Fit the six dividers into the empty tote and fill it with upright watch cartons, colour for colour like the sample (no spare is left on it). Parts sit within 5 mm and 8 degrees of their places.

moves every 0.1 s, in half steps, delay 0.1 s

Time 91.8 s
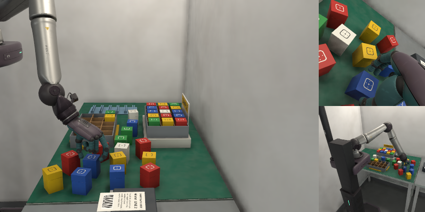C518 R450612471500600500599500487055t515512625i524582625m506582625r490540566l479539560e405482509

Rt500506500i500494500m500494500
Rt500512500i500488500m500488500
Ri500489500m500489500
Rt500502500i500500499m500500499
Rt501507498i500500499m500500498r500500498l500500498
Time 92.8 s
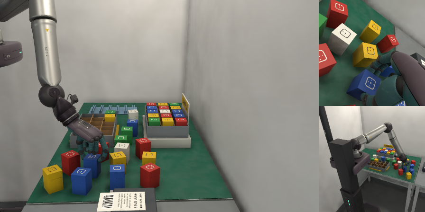C518 R450611471500600500599500487041t515520624i523575625m506575625r490540563l479539556e405482509

R499390520500498500500t500512498r500500497l500500498
R497402554500496500500
R497430590500492502500r500501497l500501498
R498462622500490502500
R499482636500490500500
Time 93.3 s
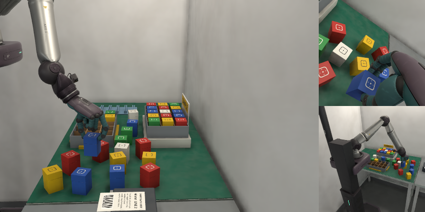C518 R450594478500600499599500488040t515519624i523574625m506574625r490540559l479540553e401465515

R497494642500492500500r500501498l500501499
R495498642500492500500e517480595
R497498642500490500500e517484599
R497498642500490500500r499501499l500501499e513488603
R497498640500490500500e509490603
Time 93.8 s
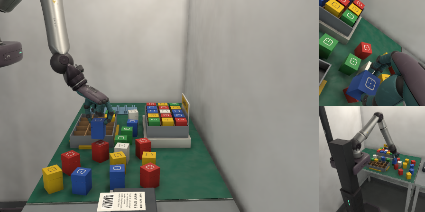C518 R450592507500600499600500495040t515519624i523574625m506574625r490542556l478541551e404459533

R497498640500492500500
R497498640500492500500
R497500642500490500500
R497500640500490500500
R495498636502490500500
